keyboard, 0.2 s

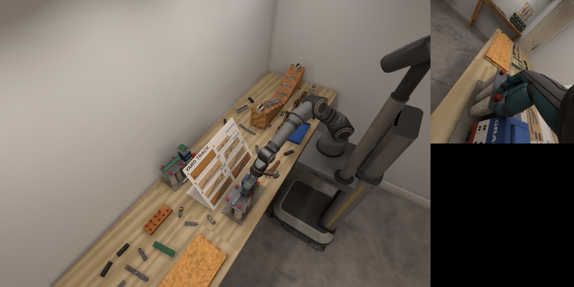R 87 956 494, -1 100 -6, -80 -4 -60, 24, tips 12 20 104, 18 57 106, 4 56 105. Base. Camera 1091, -6 76 65, 100 8 0

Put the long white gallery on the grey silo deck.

> r6 thumb 0 2 1
